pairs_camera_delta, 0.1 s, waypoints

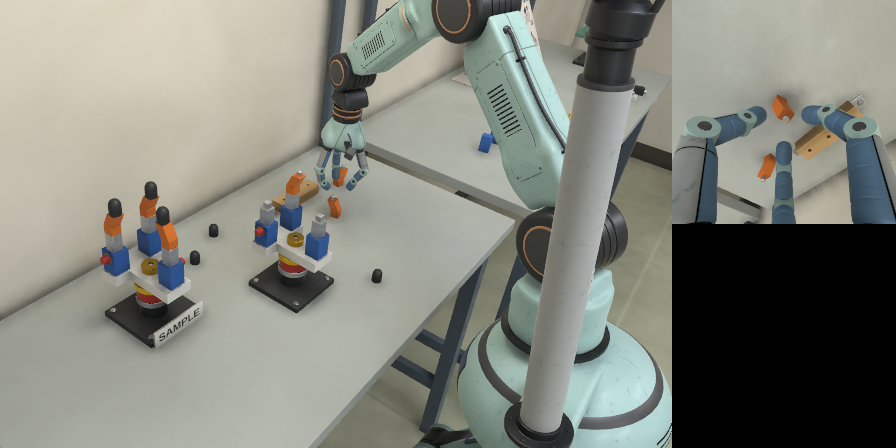R 4 -95 1382, -11 82 56, -92 -30 26, 41, tips 0 -29 146, 25 14 147, -25 14 147. Base. Camera 1609, 11 -82 -57

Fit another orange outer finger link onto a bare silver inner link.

position x=+9 y=+17 z=+24 rotation rx=+0.4 ry=+0.0 rz=-0.2 grip=-1 thumb thumb_x=+0 thumb_y=-1 thumb_z=+0 index index_x=+1 index_y=+1 index_z=+0 middle middle_x=+0 middle_y=+0 middle_z=+0 | base forward=+0 left=-1 turn_left=+0.0
